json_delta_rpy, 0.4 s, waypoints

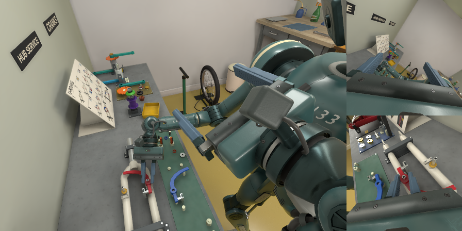R 507 -81 899, 10 78 -62, 99 -12 0, 23. L 338 69 1357, 38 -92 -7, -85 -37 38, 110. Base. Camera 403 309 1518, -1 -77 -63, -100 6 -5

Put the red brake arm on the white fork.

{"right": {"position": {"x": 0.2, "y": -0.1, "z": 1.0}, "rotation": {"roll": 0.7, "pitch": 0.1, "yaw": -0.5}, "grip": 0.34}, "left": {"position": {"x": 0.0, "y": -0.1, "z": 0.1}}, "base": {"forward": -0.1, "left": -0.1, "turn_left": 0.0}}
